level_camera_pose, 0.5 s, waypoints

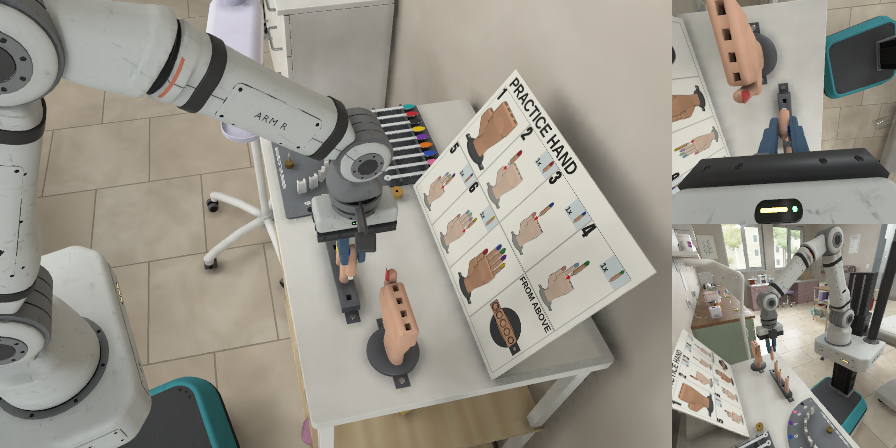R 29 669 475, 0 100 0, -98 0 -21, 15. Camera 817, 1 78 62, 100 -1 0
R507667369500600500402500479015

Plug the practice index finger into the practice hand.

R516645357500600500402500480000
